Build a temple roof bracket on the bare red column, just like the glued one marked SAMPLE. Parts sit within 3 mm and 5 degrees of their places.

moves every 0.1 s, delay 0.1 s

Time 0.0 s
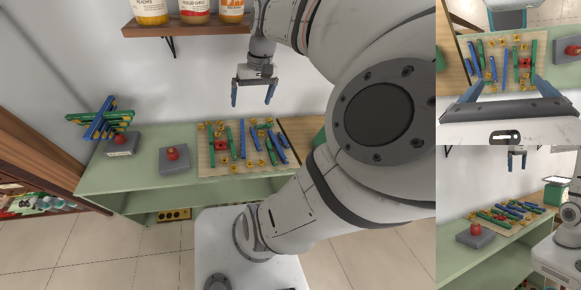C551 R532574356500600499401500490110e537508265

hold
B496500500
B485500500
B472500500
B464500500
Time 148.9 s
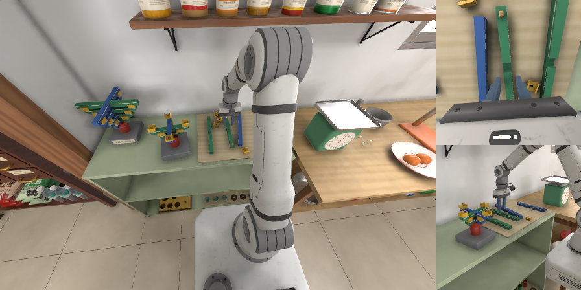C551 R519635395500600500401500489032e529523319

R501518500
R500517500
R500514500
R500510500
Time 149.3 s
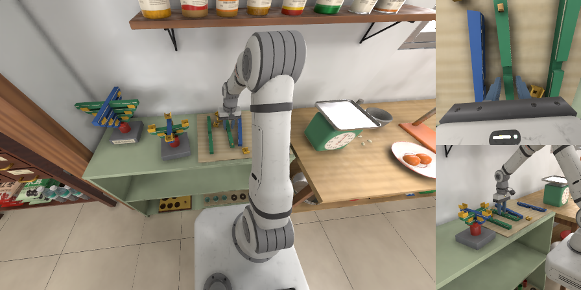C551 R519642395500600500401500489032e529525323

R500504500
R500501500
hold
R500500500500500501468
hold
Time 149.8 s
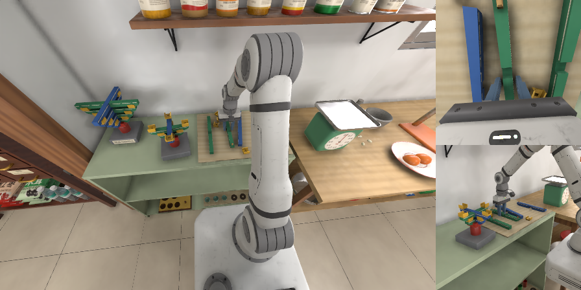C551 R519644395500600500401500489032e528526324

R500500500500500500500
R500500500
hold
hold
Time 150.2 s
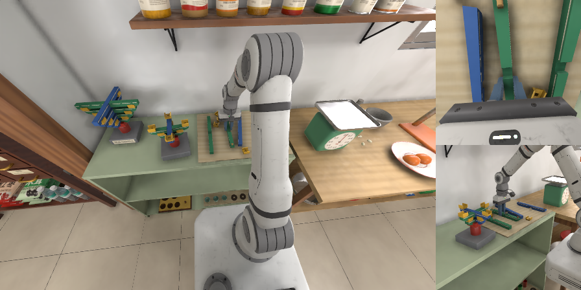C551 R519644395500600500401500489020e528526324

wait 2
R500491500
R500481499
R498467497500502500500
R496458495500504500500
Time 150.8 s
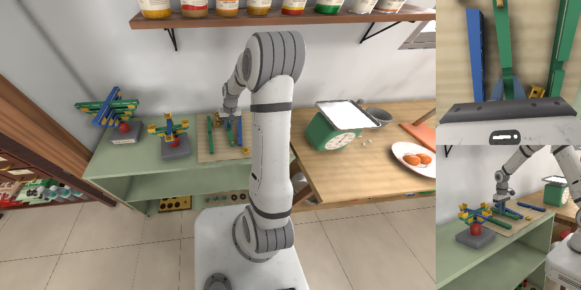C551 R519640395500600500401500489019e529525322

R491452489500508500500
R487452483500513500500
R483456479500516500500
R480463478499518500500
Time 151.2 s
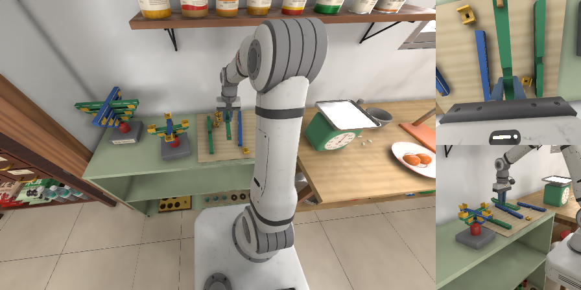C551 R516622391500600501400500501019e529518310

R479469479499519501500
R478473480499519501500
R478477480500519501500
R477480481500519500500
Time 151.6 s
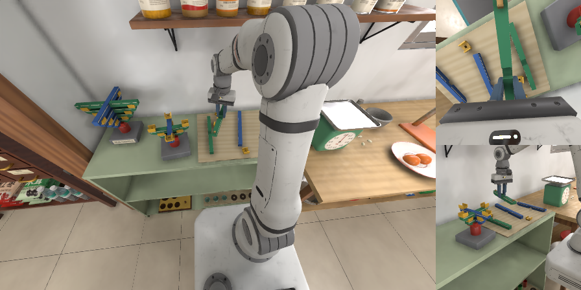C551 R507608382500600500404500527019e528514299

R476482483499519500500
R475483484499519501500
R474485485500520501500
R474487486500519500500
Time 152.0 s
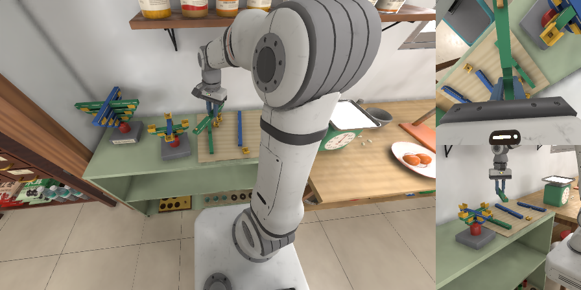C551 R497601375500600500415500552019e527512292

R472488488500519500500
R471489490500519501500
R471490490500519501500
R470492491499519501500
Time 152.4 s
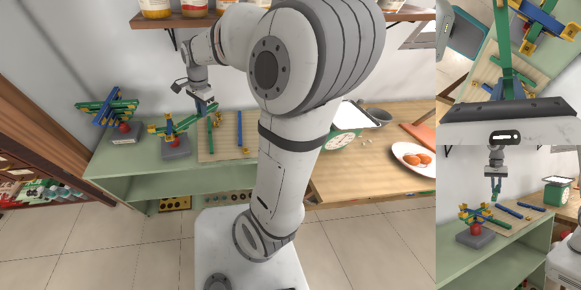C551 R486595370500600501433500574019e525512289

R468494493499519501500
R466495495500519501500
R464497496500519500500
R463499498500518500500
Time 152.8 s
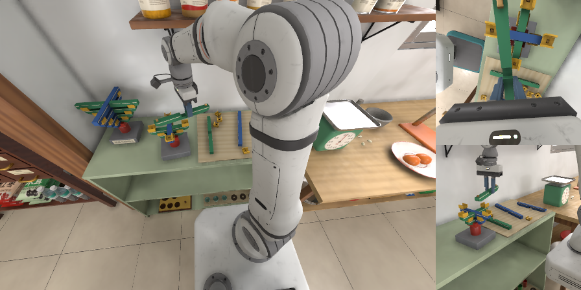C551 R473593367500600500455500590019e521512291

R465504500500514501500
R470508501500509501500
R480510500500505501500
R489510500
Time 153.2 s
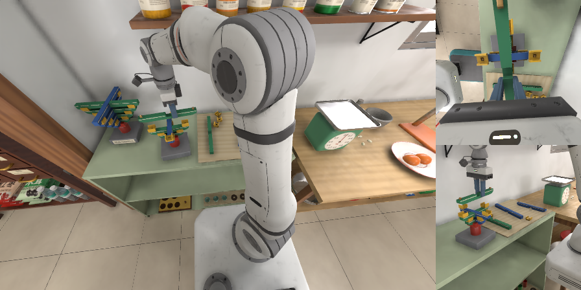C551 R459594367500600500475500597019e514515295

R497506500
hold
hold
hold
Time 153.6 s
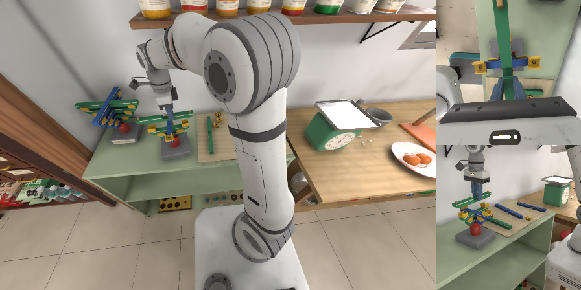C551 R456597367500600500476500597019e512516297

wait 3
R500508500500500499500
R500516499500500498500
R500518499
R501513499
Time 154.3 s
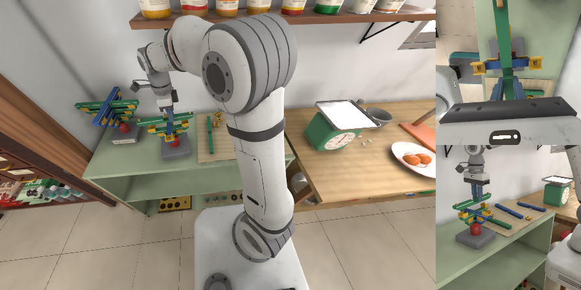C551 R456600367501600500476500597019e511516297

R501507500
R500505500
R500506500
R500506500
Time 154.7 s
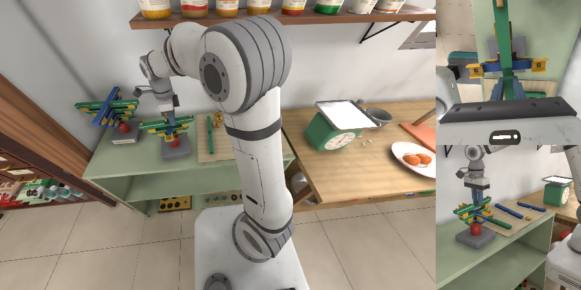C551 R456604367501600500476500597019e511517298

R500504500
hold
hold
R500500500500500500510
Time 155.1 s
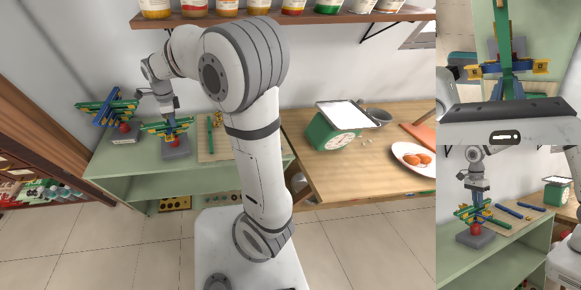C551 R456606367501600500476500597019e510517299

hold
hold
hold
hold
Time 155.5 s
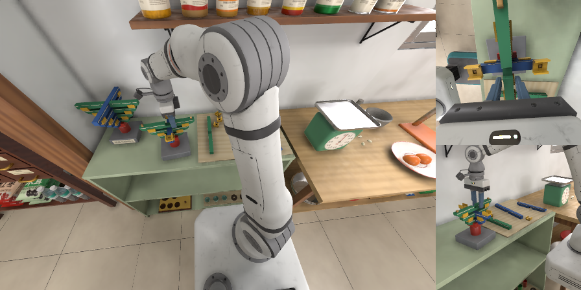C551 R456606367501600500476500597029e510517299

hold
R500492500
R501483500
R508477501500496500500
R518476501500492500503
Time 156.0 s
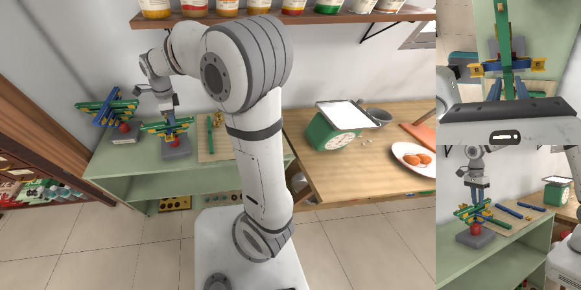C551 R456602367501600500476500597029e511517298

R532481503500488500500
R542487504500484500500
R548494505500481500500
R549498505500480500500
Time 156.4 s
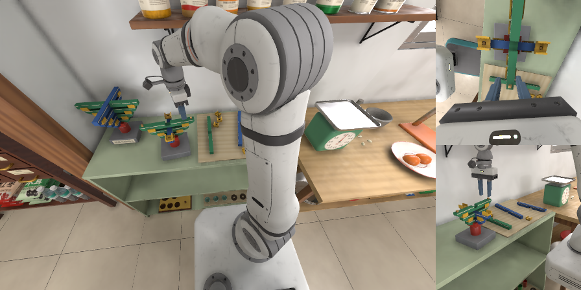C551 R470595368501600500458500591032e518514293

R549502505500481499500
R550504505500481499500
R550506504500480499500
R551507504500480500500
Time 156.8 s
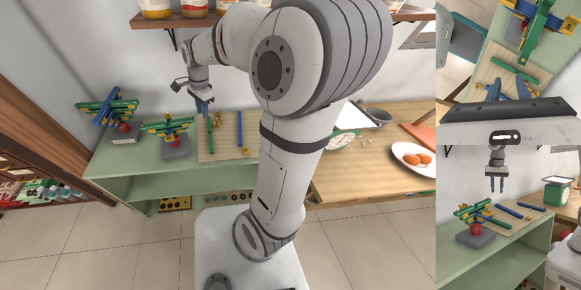C551 R491596370500600500434500575032e526511289

R551509505500481499500
R552510505500481499500
R552512505500480499500
R552513505500480499500
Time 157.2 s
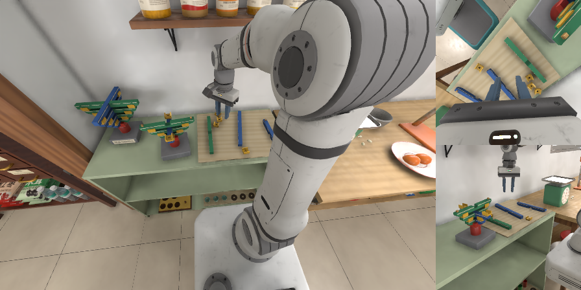C551 R512600371500600500416500554032e531510286

R552514505500481499500
R553515505500481499500
R554517505500481499500
R553519505500481499500
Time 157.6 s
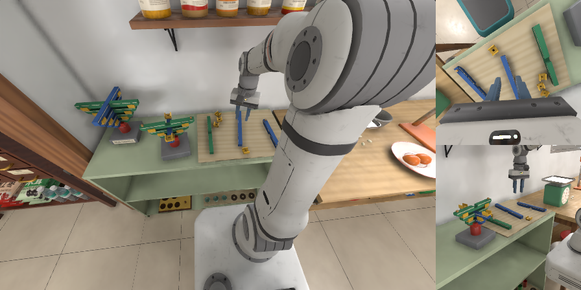C551 R534606373500600500404500528032e535510287

R553520505500482499500
R552521505500483499500
R551524505500484499500
R550526505500485499500
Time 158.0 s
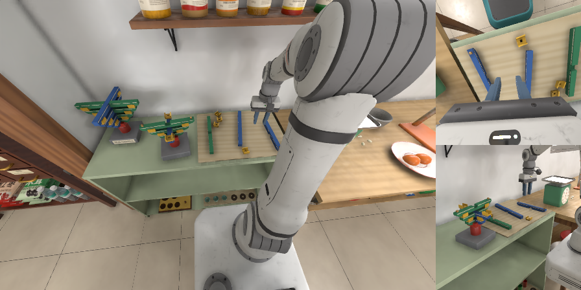C551 R555614375499600500400499503032e540512293

R547528505500487499500
R542530505500490499500
R533530504500494499500
R523528503
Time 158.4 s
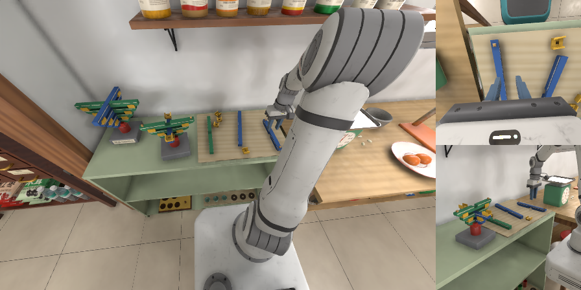C551 R574626376500600500401499486032e548515302

R513522501
R506515500
R502507500
hold
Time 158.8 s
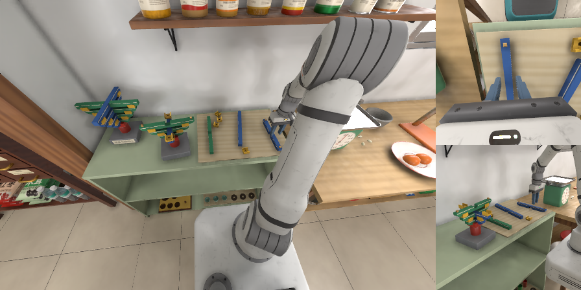C551 R579634377500600500401500485032e552519308

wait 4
R500500500
hold
hold
R500507500
R500514500
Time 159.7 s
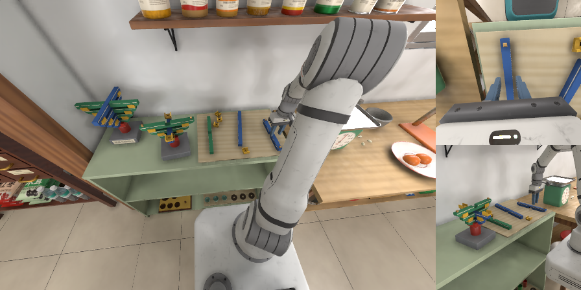C551 R579635377500600500401500485032e552519309

R500519500
R500518500
R500514499
R500509500
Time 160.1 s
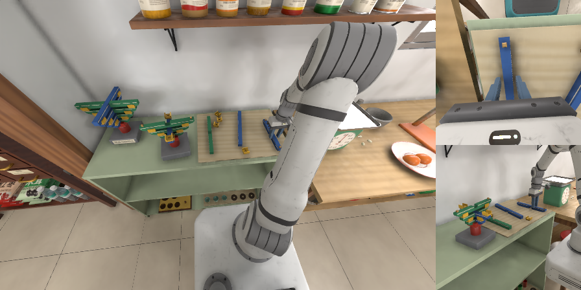C551 R579641377500600500401500485032e554521313

R500505500
R500502500
hold
R500499500501500500468
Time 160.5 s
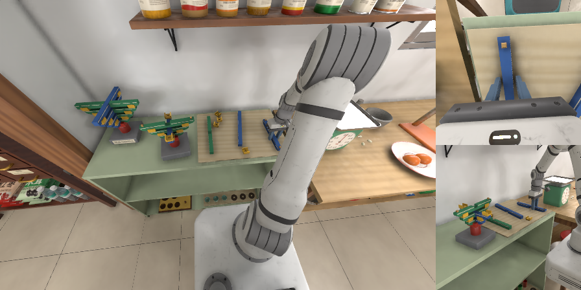C551 R579644377500600500401500485032e554522314

hold
hold
hold
hold
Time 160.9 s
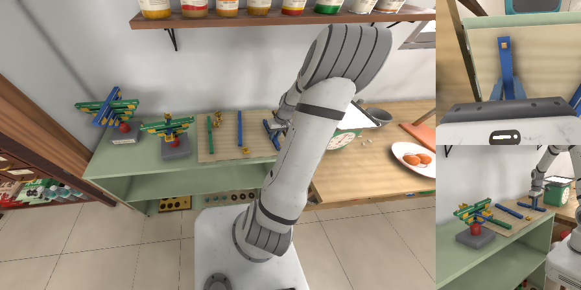C551 R579644377500600500401500485020e554522314

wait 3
R500492500
R499481500
R495468499
R488459498500499500500
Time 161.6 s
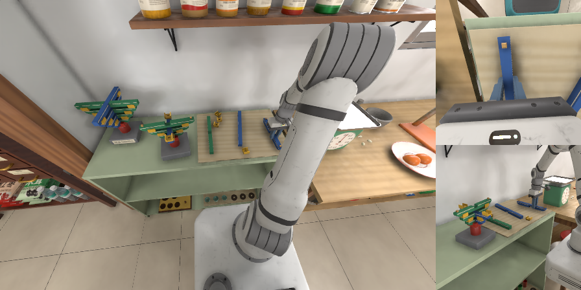C551 R579641377500600500401500485019e553520312

R477456496
R467458495
R460463494499499501500
R456467493
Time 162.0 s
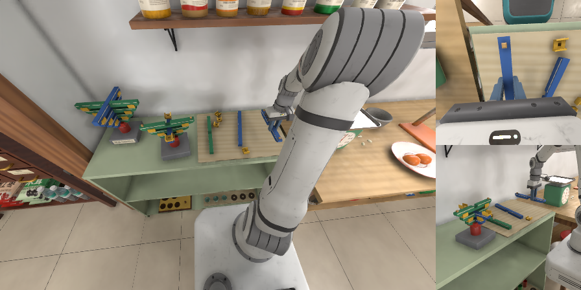C551 R570623376501600501401501485019e547515301

R452472493500499501500
R450475492500499500500
R449477492
R449479492500499501500
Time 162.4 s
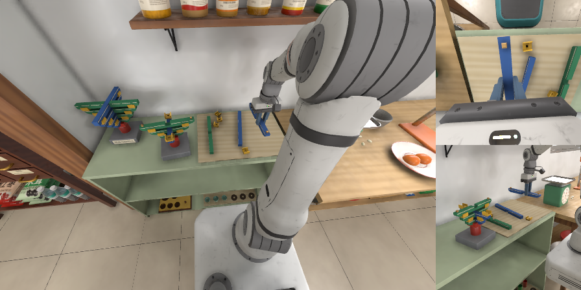C551 R551611373501600500401501483019e539511290

R448481492500498501500
R447483492
R446484493500499501500
R446486492500499501500
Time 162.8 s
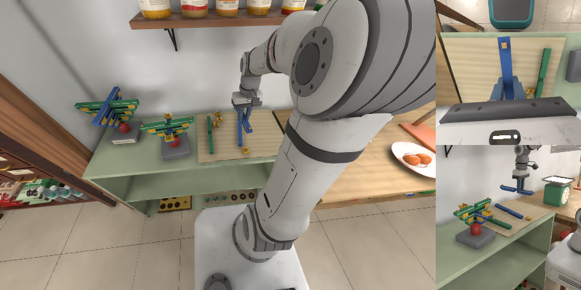C551 R529603369501600500402501481019e535510284

R446487492500498501500
R445488492
R445490492
R444491492500499501500
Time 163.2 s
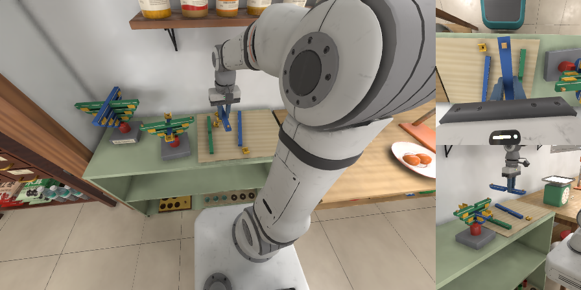C551 R507597366501600500402501479019e532510282

R444492492
R444493492499499501500
R444495492499499501500
R444496492500498501500
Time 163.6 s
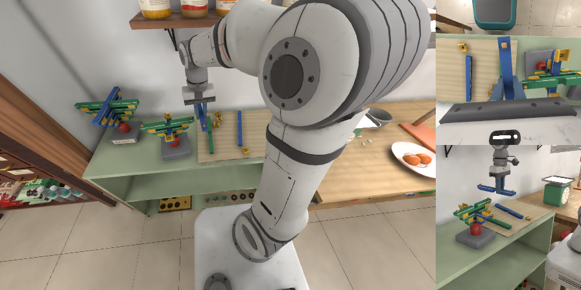C551 R485594363501600500402501478019e527510285

R446499492
R449501492
R456504494
R464507495
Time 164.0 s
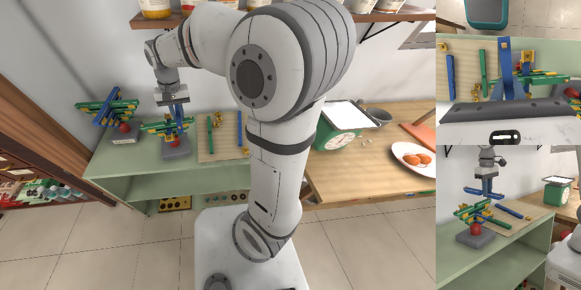C551 R463593360500600500403501477019e519512289

R477509497
R487509498
R495506499
hold
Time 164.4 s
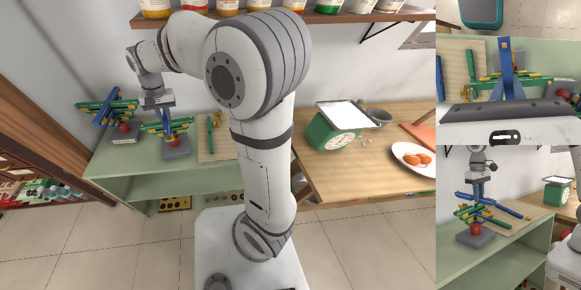C551 R452596358500600500403500477019e513514292

hold
hold
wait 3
R500505500
R501511500
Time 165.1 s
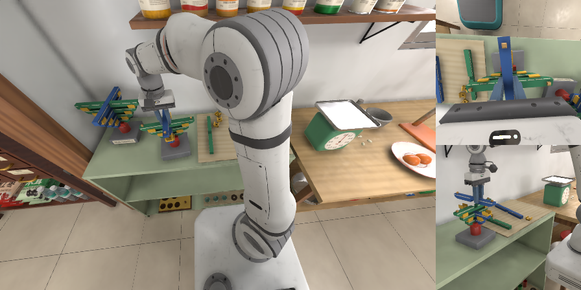C551 R451597358500600500403500476019e513515292

R501512500
R500509501
R500507500
R500507500
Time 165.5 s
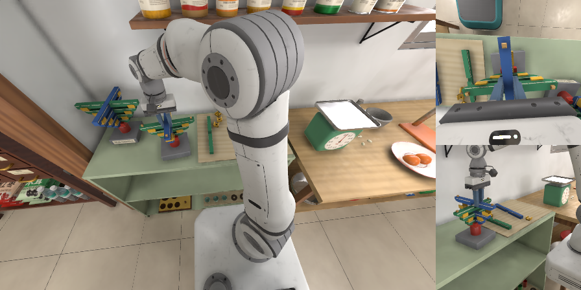C551 R452601358500600500403500476019e512515293

R500505500
R500504500
R500504500
R499505500
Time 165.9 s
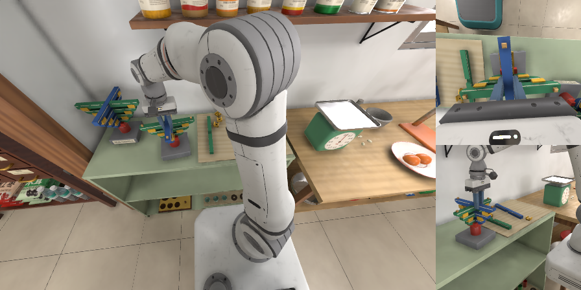C551 R452604358500600500403500476019e511515294

R499505500
R499505499
R500503499
hold
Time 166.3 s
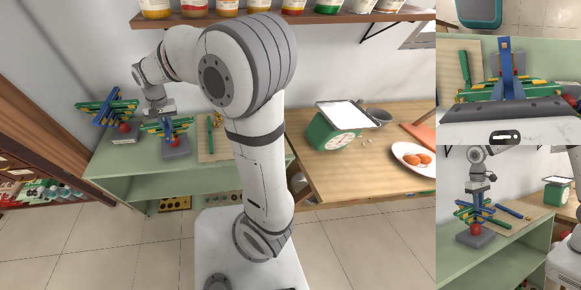C551 R451606358500600500403500477019e511516294

hold
R500501500500500500510
hold
hold
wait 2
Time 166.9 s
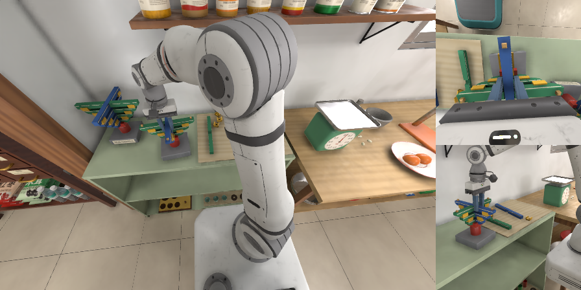C551 R451606358500600501403500476029e511516294

hold
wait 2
R500490500
R501480501
R504470504501500500500
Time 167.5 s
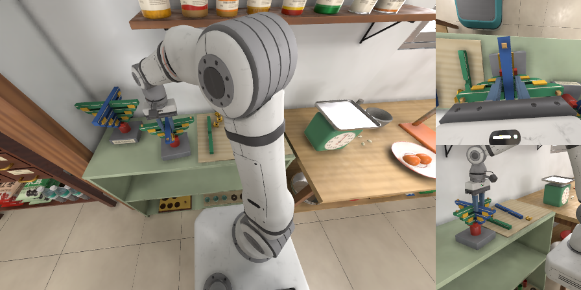C551 R451605358500600501403500476029e511515294

R509466510502501500513
R519471520504502501500
R528481529505503501500
R534495537507504502500
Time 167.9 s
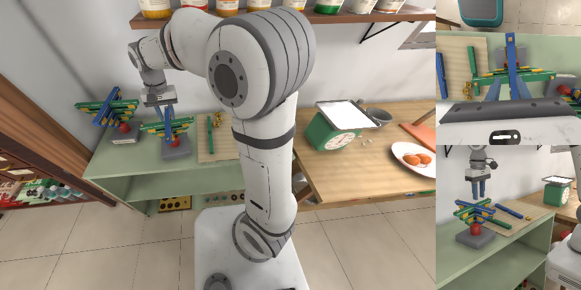C551 R455593363499600504402500478038e515514292

R537507540508505502500
R539515541508505501500
R539520540508504501500
R537524539508504501500
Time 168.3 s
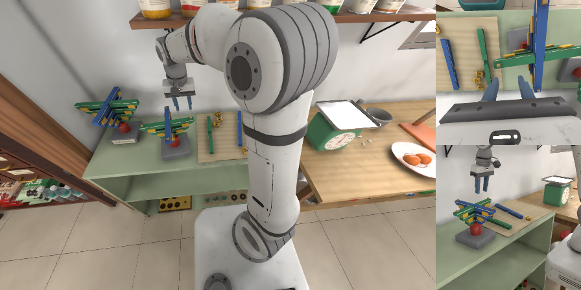C551 R470594378497599514401500484042e519514294

R537527538507504500500
R536530537507503500500
R535532536507503500500
R534534535507503500500
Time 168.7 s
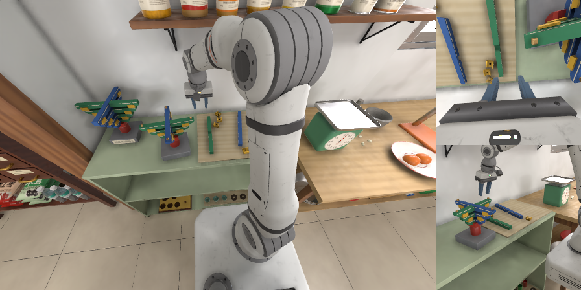C551 R486605394497597523401500489042e522515301

R532535533506503500500
R530538531505503500500
R528538528505503500500
R522536522
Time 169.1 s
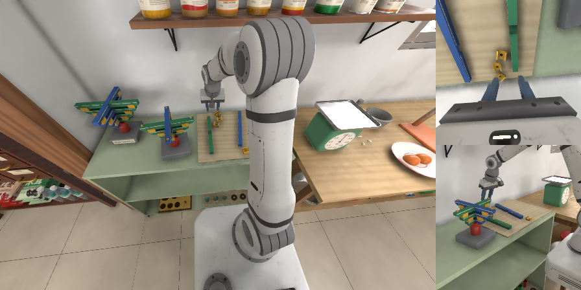C551 R499619408498595531400500493042e523519311

R516532516
R509524509501500500500
R504517504
R501508501
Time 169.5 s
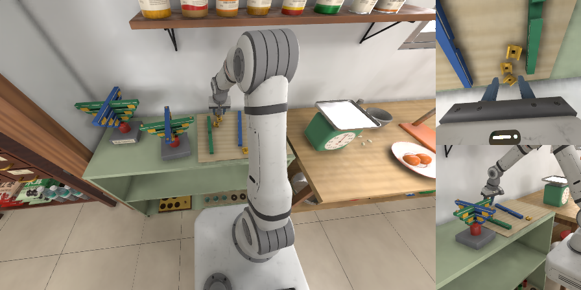C551 R506632415498594534400500495042e524525320

hold
hold
hold
hold
hold
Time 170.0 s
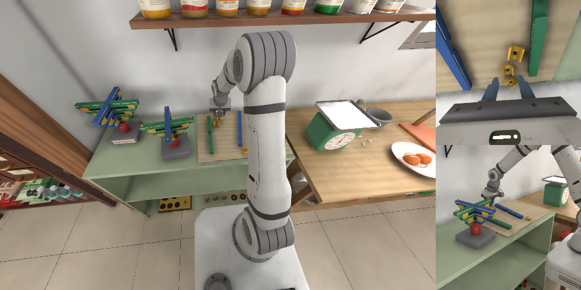C551 R507634415499594534400500495042e524525322

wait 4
R501507499
R501513499500499500500
R501517499
R500516500
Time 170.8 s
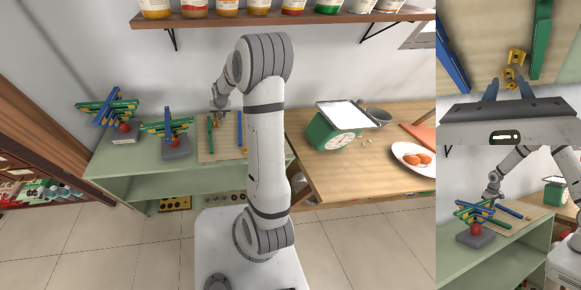C551 R507638415498594534400500494042e524526323

R500514500
R500509500
R500504500
hold
